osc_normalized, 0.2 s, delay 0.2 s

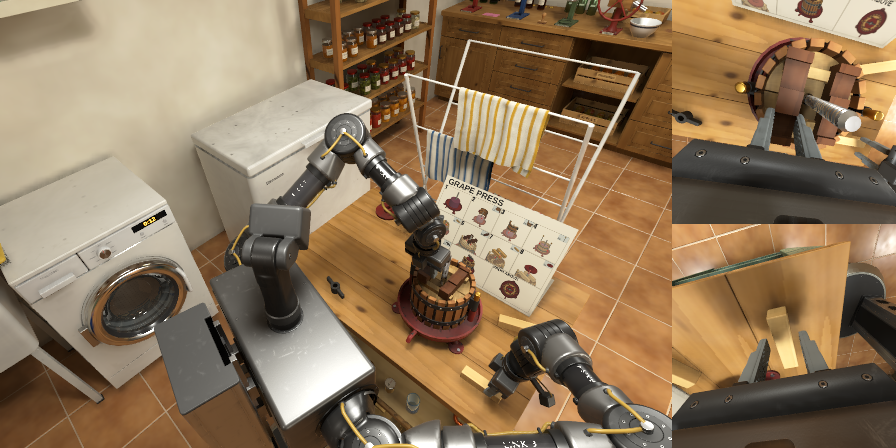R 472 -229 832, -6 20 -98, -97 -25 1, 41. L 491 61 993, 21 5 -98, 24 -97 0, 27. Base. Camera -53 -415 1825, 36 64 -68, 84 -53 -6

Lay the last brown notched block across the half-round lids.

[0.000, 0.000, 0.000, 0.000, 0.000, 0.000, 0.25, 0.011, -0.013, -0.008, 0.008, 0.006, 0.000, 1.00, 0.000, 0.000, 0.000]
